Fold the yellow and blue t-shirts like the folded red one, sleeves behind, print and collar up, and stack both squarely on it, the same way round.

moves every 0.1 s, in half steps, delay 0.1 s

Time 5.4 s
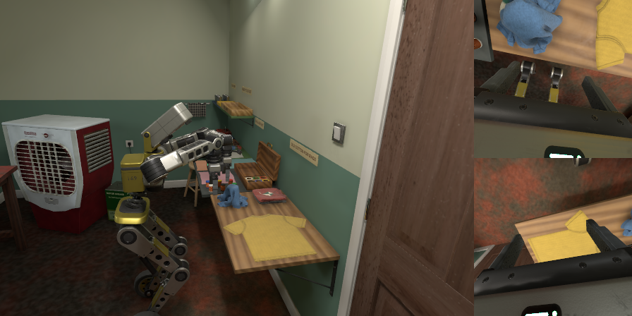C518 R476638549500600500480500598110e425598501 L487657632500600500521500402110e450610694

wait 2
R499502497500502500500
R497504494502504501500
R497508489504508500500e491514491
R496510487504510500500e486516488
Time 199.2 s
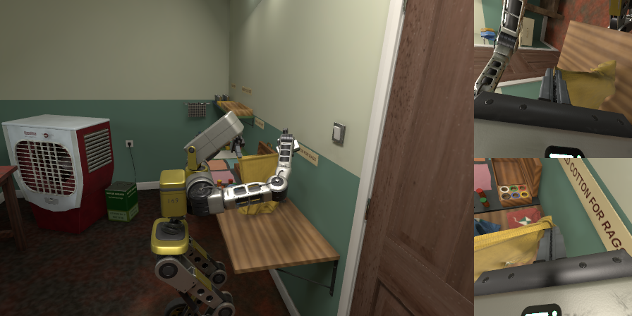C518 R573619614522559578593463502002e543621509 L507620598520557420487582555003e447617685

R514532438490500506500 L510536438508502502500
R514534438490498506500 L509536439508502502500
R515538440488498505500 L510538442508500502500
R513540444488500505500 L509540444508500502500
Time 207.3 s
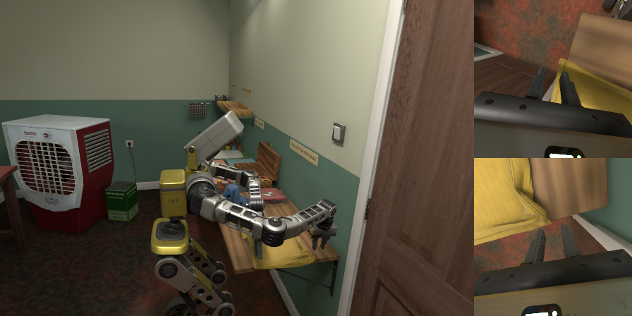C518 R594692519498598519599499517028e534641468 L527693503506595469484532593026e519642593

R501482489513512505500 L504462531506520497500
R501480489513512505500 L506462537508520497500
R500482487515512506500 L506460541508520497500
R501484485515510506500 L506460546508520497504
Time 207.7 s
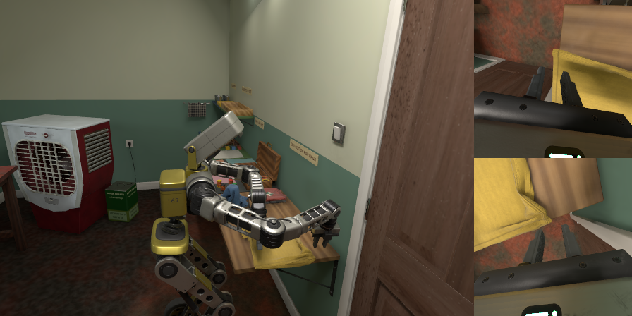C518 R594688516497596528600501509031e533641465 L528686510505596472497528596029e521638597

R501484485513510505500 L507462551509518496500
R500486487513512505503 L506464553509518496500
R499488488516512504500 L505466552508520497500
R500490487516512504500 L507470551508520497503
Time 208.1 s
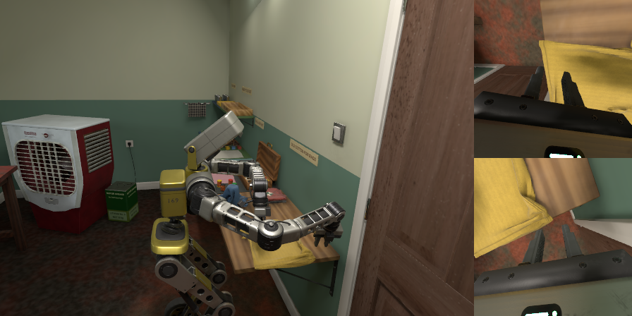C518 R594685513496592538600504501034e531641462 L529677520504597478511522597033e522632604

R501490489513512505500 L506474550508520497500
R500494491513512505500 L505478547508520497500
R499496493513510505500 L506482546506524497500
R499500493512510506500 L504486545505528498500
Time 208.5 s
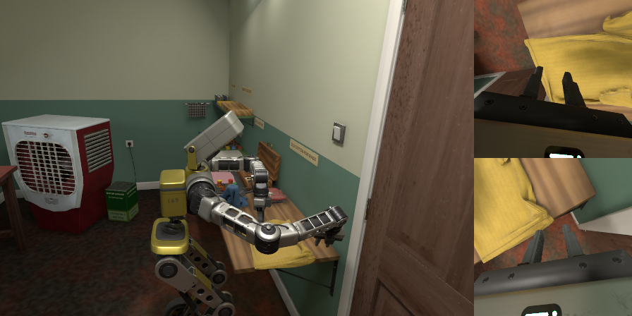C518 R594683511497587548599507492034e528642459 L531671531503598483526516595036e523629612

R501500494514510507500 L502488548507532499500
R499502493514512507500 L501488550507534499500
R499502493514512507500 L503488551505534498500
R498502495512510506500 L502490548505530498500
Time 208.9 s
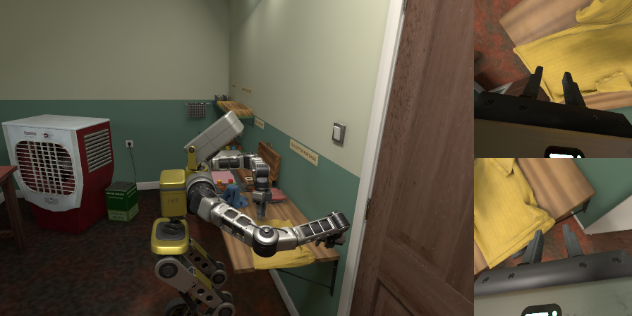C518 R594683509497582557598514486034e527644457 L531668541501599486548511587036e522627619

R499502497507506504500 L501494532504518500500
hold
R500500500 L500498500500502500500
hold
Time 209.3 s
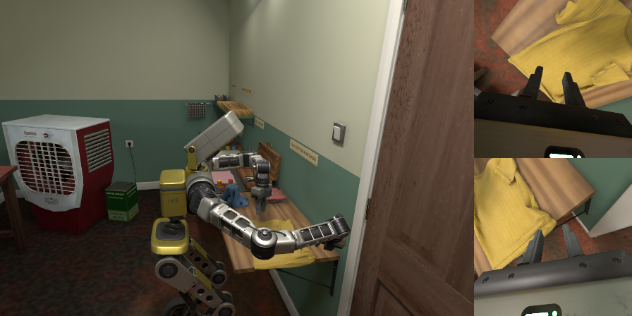C518 R594683509498578562597517482034e525645456 L531667548500599489560509579036e522627624

L500500500
R500500500502500501500 L500500504500502500500
R499502497505504503500 L501496523503514499500
R500504496511508506500 L502492544505526498500
